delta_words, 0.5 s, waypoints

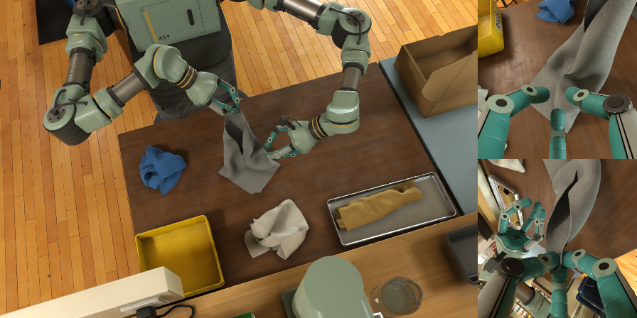R -85 948 589, 69 71 -17, -2 25 97, 0, tips 0 -6 145, 7 7 146, -5 6 145. L 18 1044 500, -77 63 -8, -31 -26 92, 22, tips 0 19 147, 16 -9 146, -17 -9 146. Base. Camera 1953, -7 91 42, 100 7 0

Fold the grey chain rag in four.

R left 10 down 21 away 30 tipaway 0 close 1t500510494i495493496m503495497 L right 0 open 1t500501500i500500500m500500500 B500500500
